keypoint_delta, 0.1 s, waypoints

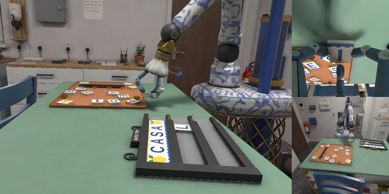R 19 210 880, -29 96 0, -46 -14 -87, 44, tips 0 -33 134, 26 17 133, -22 13 130. Base. Camera 259, 1 24 97, 100 -4 0

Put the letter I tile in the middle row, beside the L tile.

R549500412494498484510502508t500504499i497493498m500500500 B500500500
